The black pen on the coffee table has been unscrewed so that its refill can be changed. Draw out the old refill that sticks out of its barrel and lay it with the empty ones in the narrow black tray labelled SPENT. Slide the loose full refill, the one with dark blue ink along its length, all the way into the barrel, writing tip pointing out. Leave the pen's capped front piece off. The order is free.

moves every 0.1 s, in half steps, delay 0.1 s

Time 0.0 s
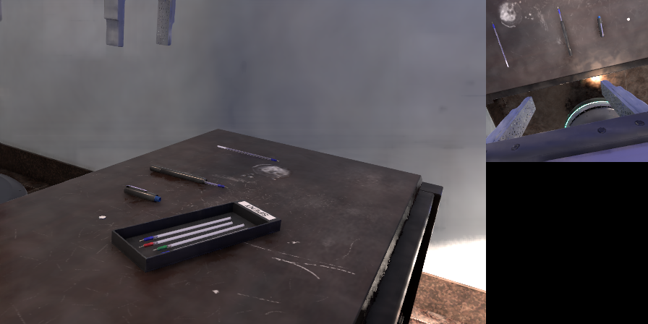C517 R462518441500600500456500410110e431376448

hold
R500506500
R500520500e500520500
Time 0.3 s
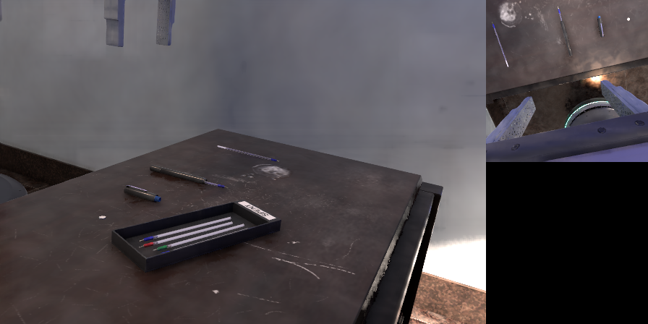C517 R462518441500600500456500410110e431377448

R500532500e498532500
R500534500e498536502
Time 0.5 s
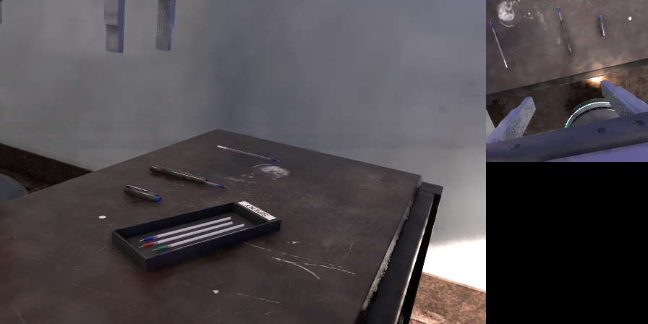C517 R462522441500600500456500410110e431380448

R500526500e500526500
Re500512500
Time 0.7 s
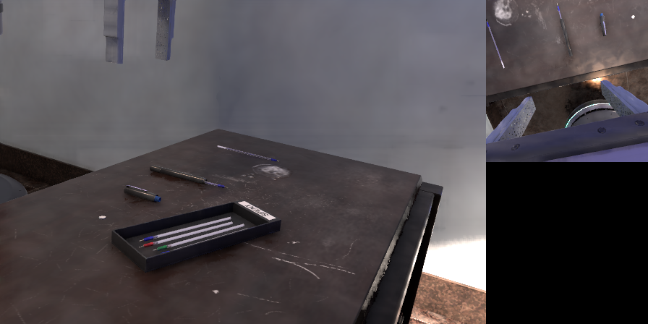C517 R462525441500600500456500410110e431384448

hold
hold
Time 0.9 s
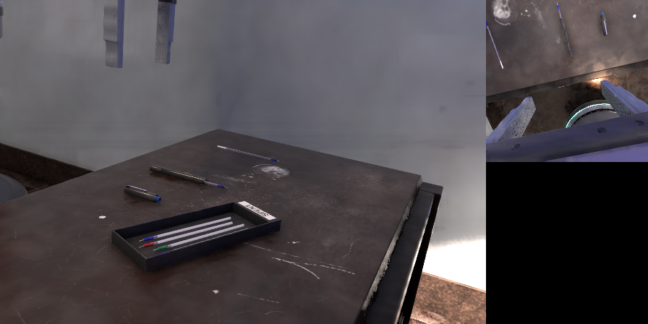C517 R462525441500600500456500410110e431384448

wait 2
R508506499500500498500
R533524496500498490500
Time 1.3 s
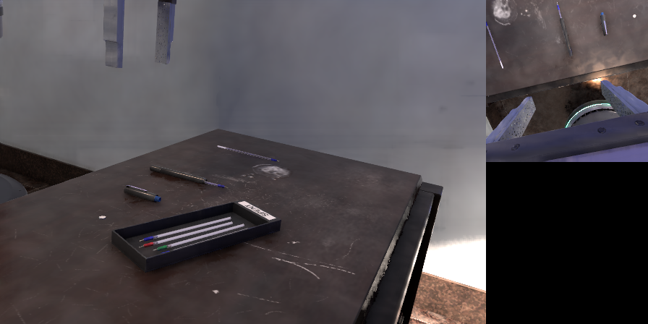C517 R462525441500600500456500410110e431384448

R572552484498496475500
R602578465494496464500
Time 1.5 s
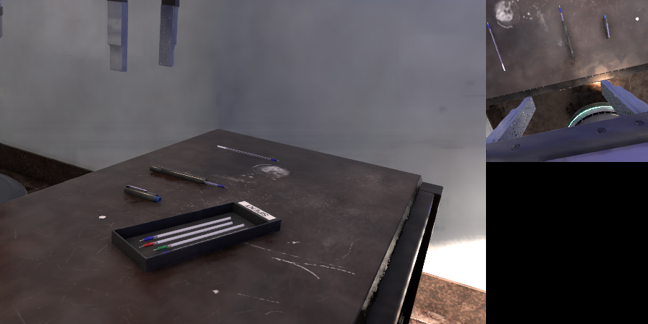C517 R467529440505600500457502410110e433390447

R610588440483496458500
R597586422473498459500
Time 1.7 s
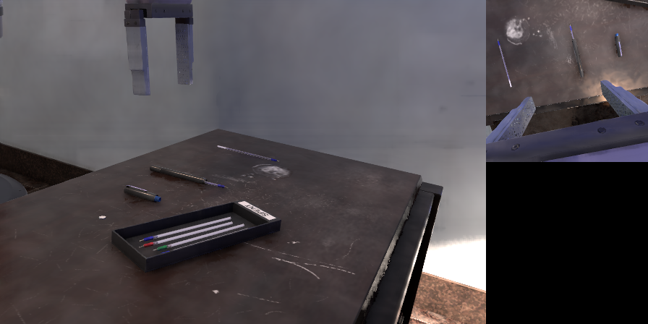C517 R479538435518598497459505409110e436401445

R571570419469500466500
R542548432471502479500
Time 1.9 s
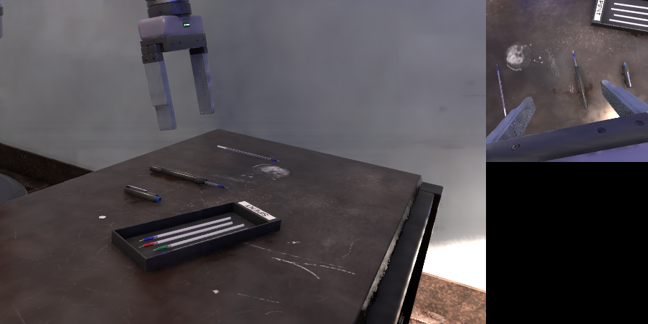C517 R486546429529595491460503408110e437407443

R517524460482502489500
hold
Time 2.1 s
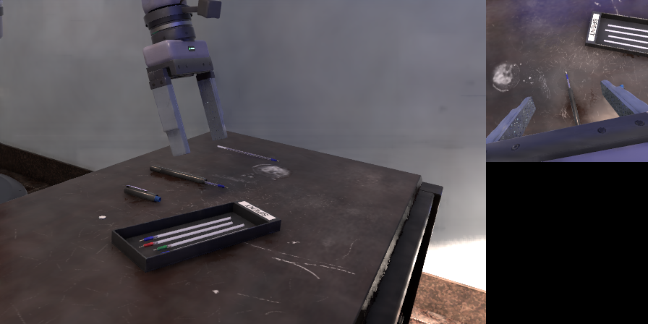C517 R491551421536591481460497409110e437415442

hold
hold
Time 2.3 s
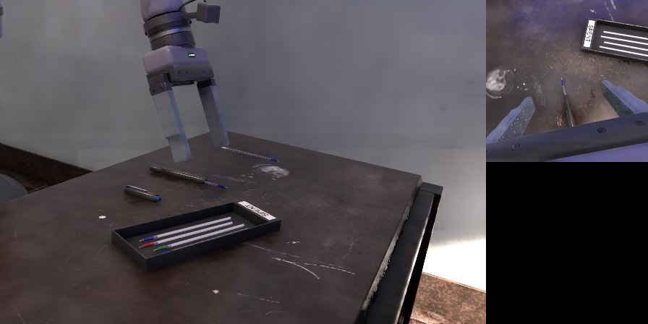C517 R491552419537590478459495409110e437416442

R506508499496500497460
R513516498495498493460
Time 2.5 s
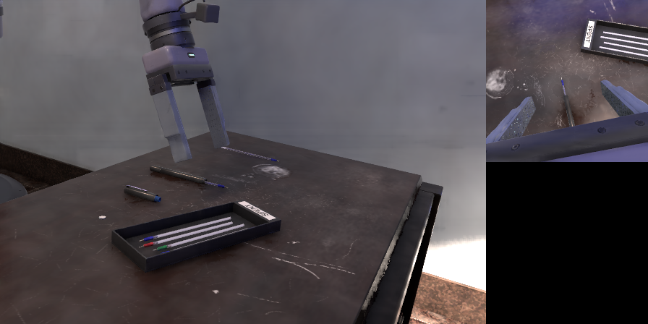C517 R491552419538590478459495409110e437416442

R519524497492498490460
R525530496490498488500
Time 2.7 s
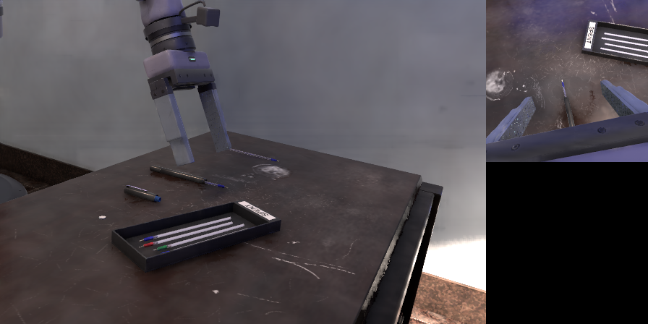C517 R493554419541588476460494409105e438421443

R520532500492498490460
R512528500495498495460
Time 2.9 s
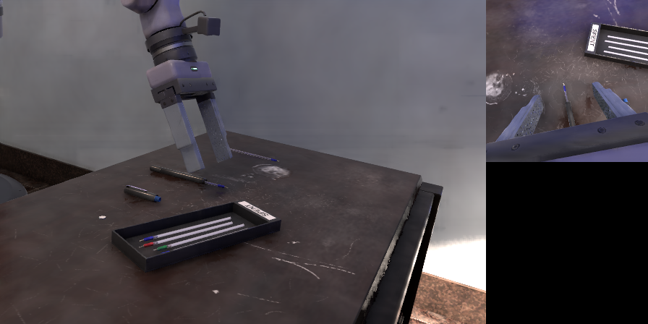C517 R496558419544586473460492409062e438426445

R504522499496498497460
R502516498498500498500
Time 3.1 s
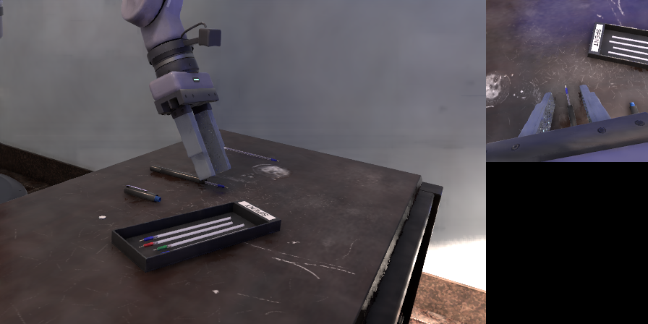C517 R496560419545585472460491409034e438428445

hold
R500502502
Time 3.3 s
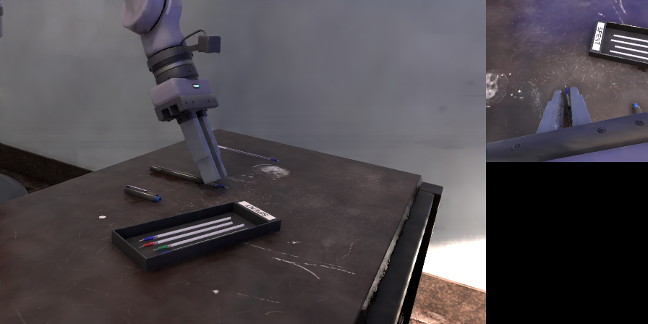C517 R497562419546584472460491409014e437430445

hold
hold
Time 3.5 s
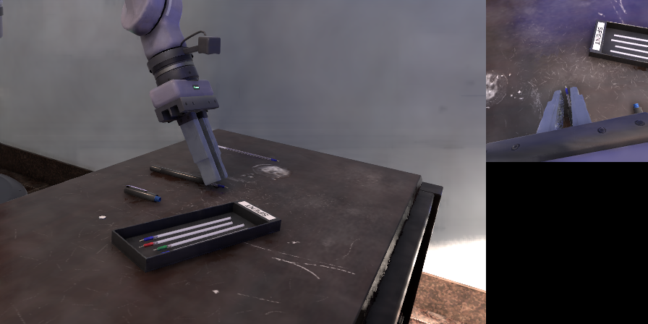C517 R497562419546584472460491409014e437430445

hold
R500502500500500500497
R500502498500500500496
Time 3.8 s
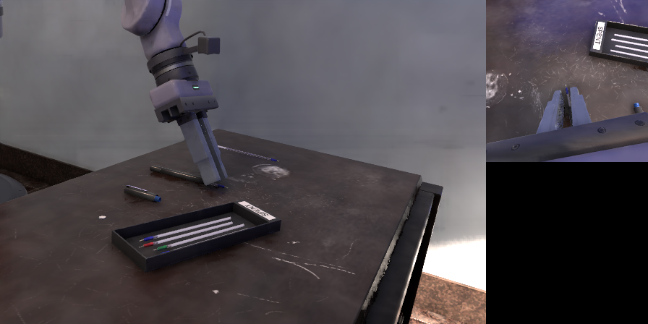C517 R497562419546584472460491409014e437431445

hold
hold
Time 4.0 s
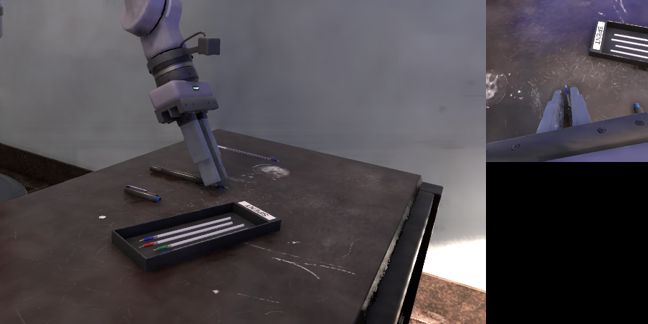C517 R497563419546584472460491409014e437431445

R500500500500500500497
hold
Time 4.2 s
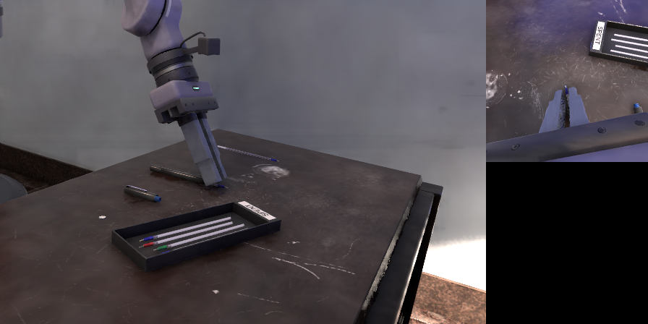C517 R497563419546584472460491409004e437431445

R500500500500500500497
hold
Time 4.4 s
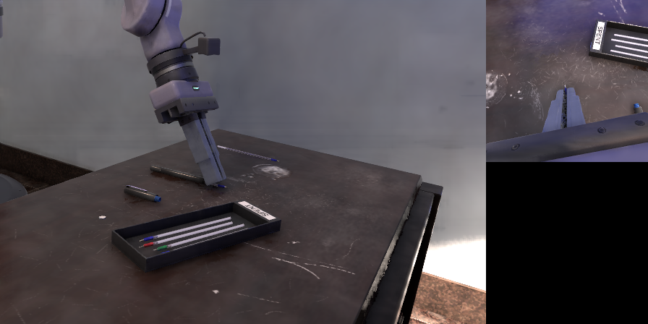C517 R497563419546584472460491409002e437431445

hold
hold
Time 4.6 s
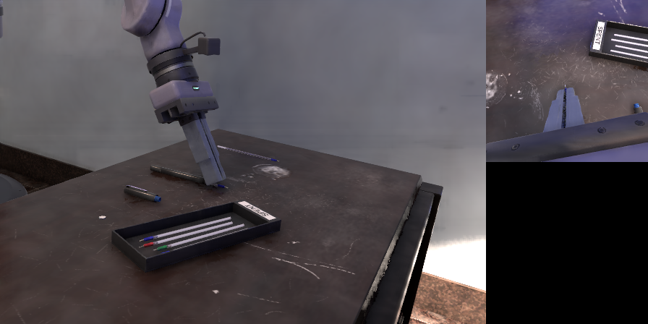C517 R497563419546584472460491409002e437431445

R498498500499500496500
R500498500497500491508
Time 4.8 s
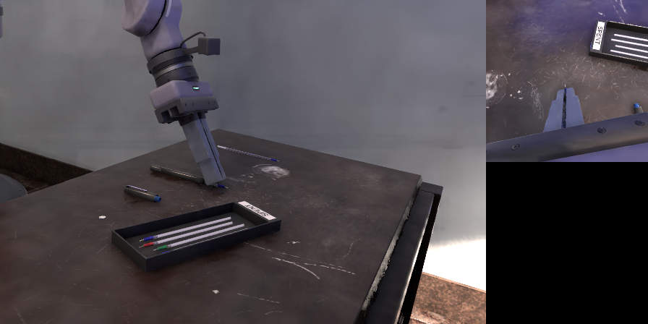C517 R497562419546584472460491409002e437431445

R502498500497500493500
hold
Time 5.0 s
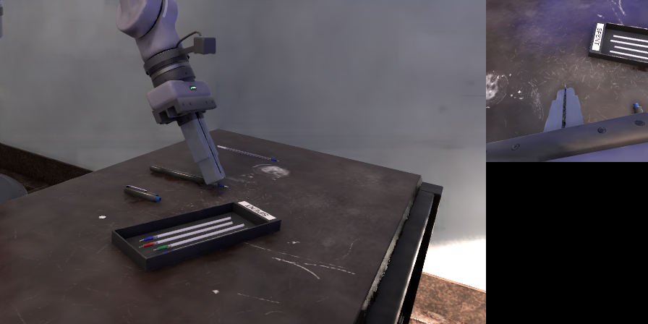C517 R497562419549582471460491409002e437431445

hold
R502500498
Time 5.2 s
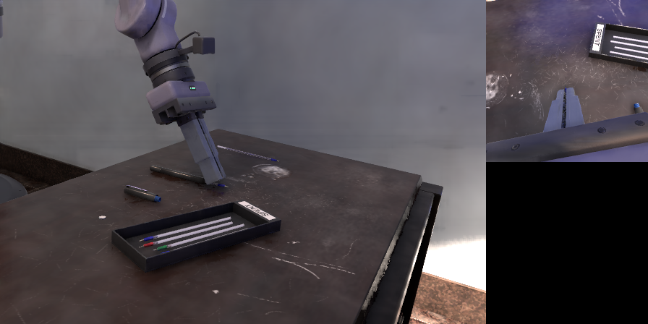C517 R497562419549582471460491409002e437431445

R511500494502500502500
R522500490
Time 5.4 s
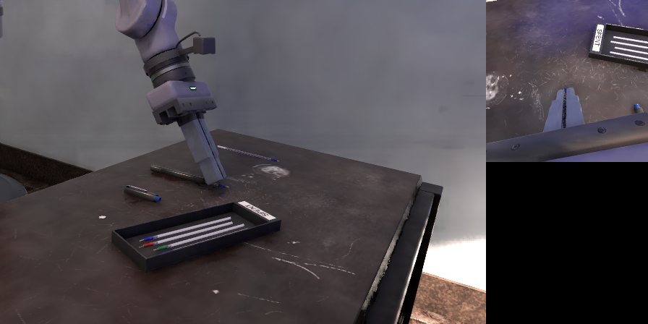C517 R497562418549582471460491409002e437431445

R533500488500500500500
R537498484
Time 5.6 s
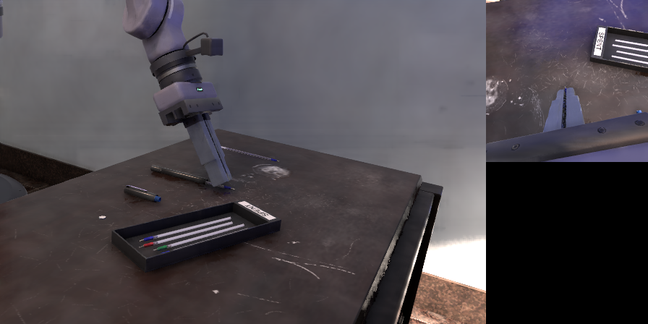C517 R501562417548583471460491409002e437433445

R540500483
R540500483
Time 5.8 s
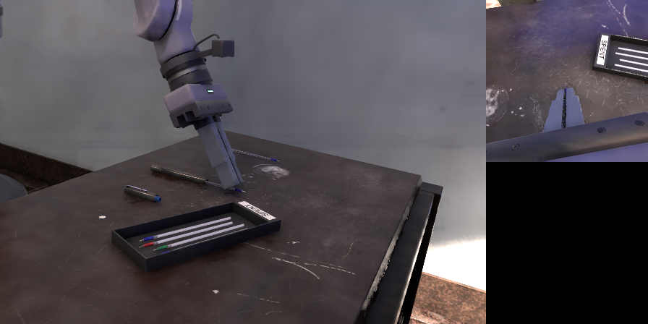C517 R504562415548583471460491409002e437434445

R540500483
R537498484
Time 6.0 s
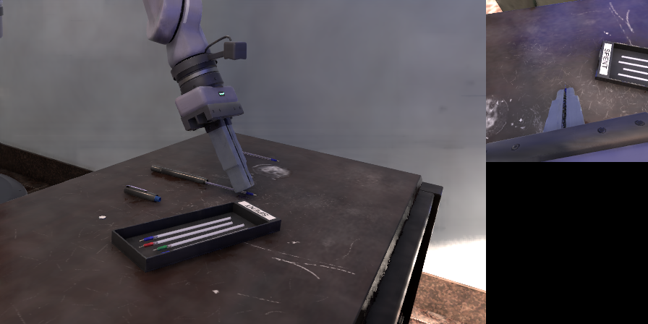C517 R510562413548583471460491409002e436438444

R531498487
R526500490
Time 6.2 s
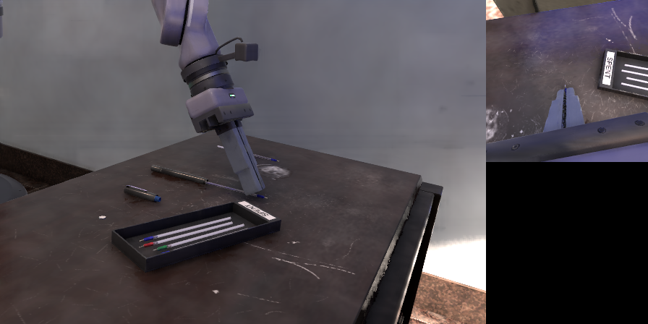C517 R513562411548583471460491409002e435441444

R524500492
R522500492
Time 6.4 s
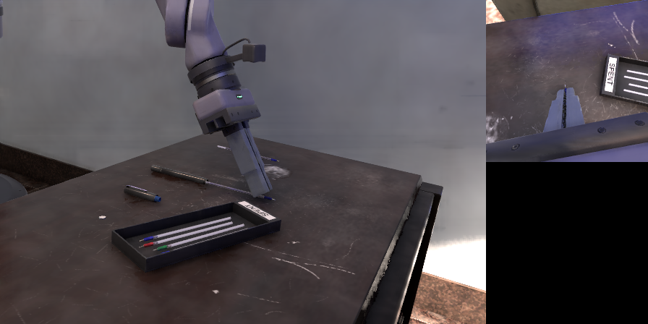C517 R515562411548583471460491409002e435442444

R520500491
R518500493
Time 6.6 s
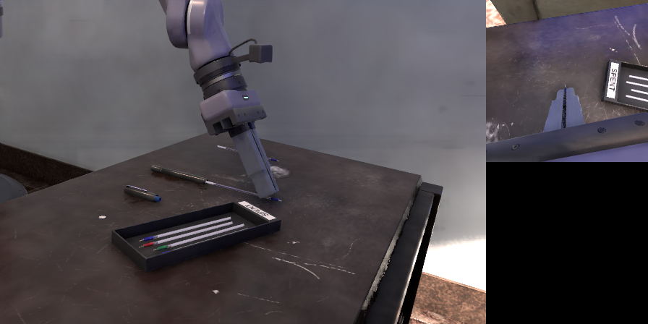C517 R517562410548583471460491409002e434445444

R518500493
R518502491
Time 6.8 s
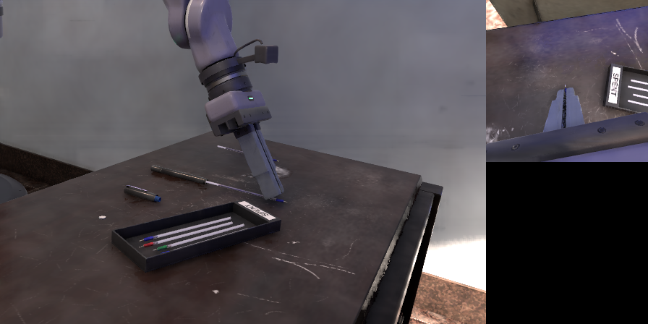C517 R519562409548583471460491409002e433448444

R520500491
R517500495
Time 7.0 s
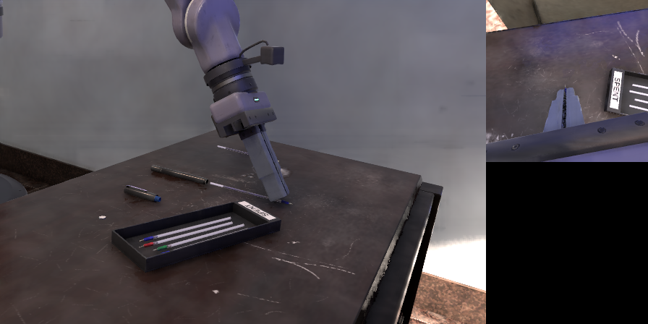C517 R521562408548583471460491409002e432452444

hold
R504500499
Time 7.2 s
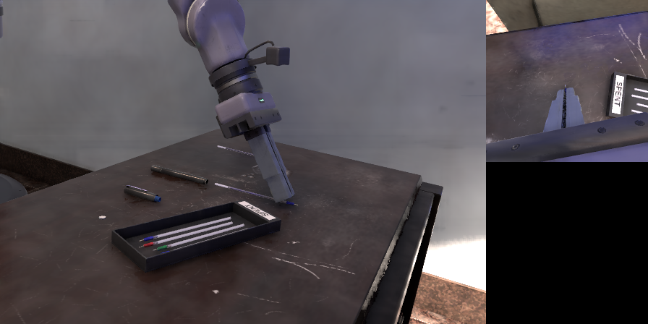C517 R522562408548583471460491409002e431454444

hold
hold
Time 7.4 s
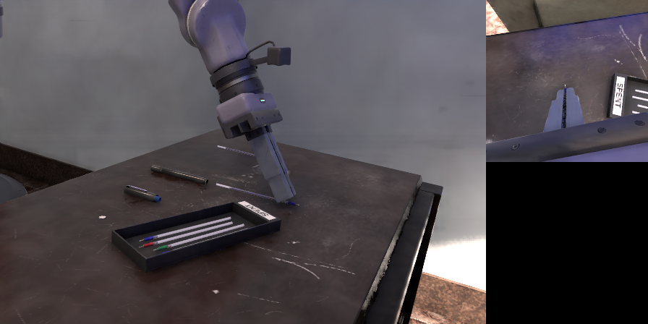C517 R522562408548583471460491409002e430455444

R500488500
R498474498
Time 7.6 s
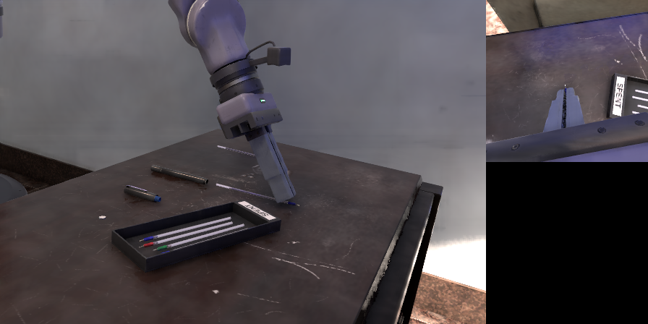C517 R522562408548583471460491409002e430455444

R495470495498498500500
R492472497
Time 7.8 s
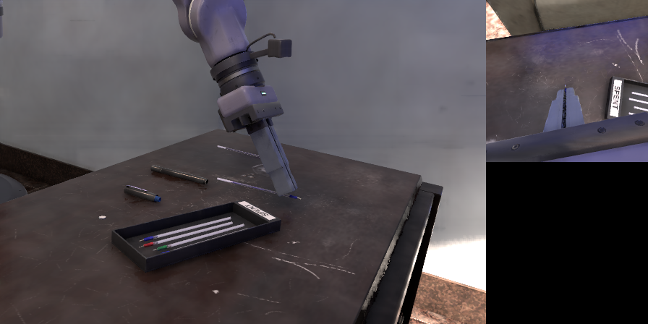C517 R522558407549582471461491409002e433447443

R491478496498498500500
R489486496498496498500
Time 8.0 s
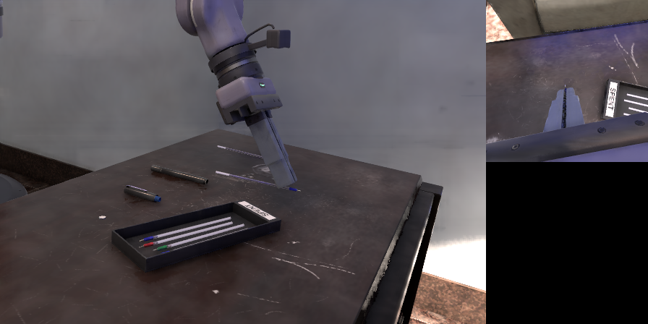C517 R522556407550582471461491408002e434444443

R491490496
R490494498500498498500
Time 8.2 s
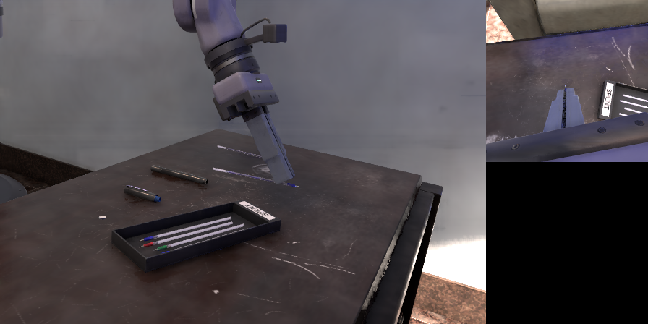C517 R520554406551581471463491408002e435440442

R491494496498496498500
R491496496
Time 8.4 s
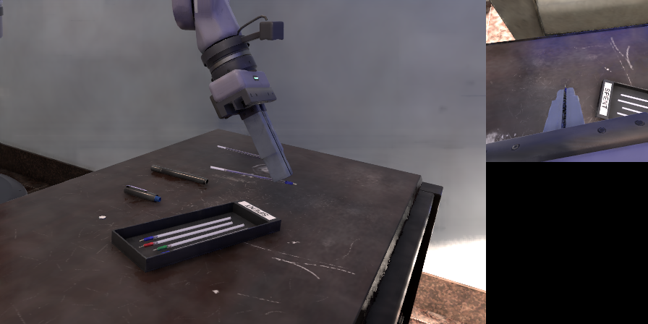C517 R519554406551581471464490407002e435438441

R491494496498496498500
R491494494496496497500
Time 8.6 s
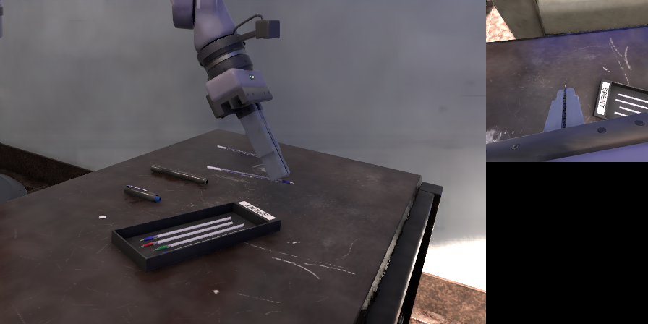C517 R518553405552580471465490407002e435436440

R489496492496496497500
R489496492498494498500
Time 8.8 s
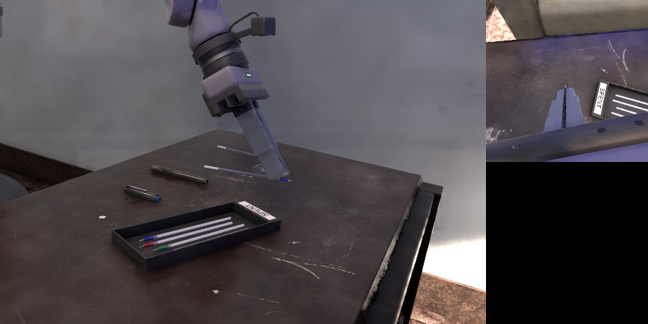C517 R517553405554579471466489407002e435435440

R488494490496490497500
R488494490496488497500
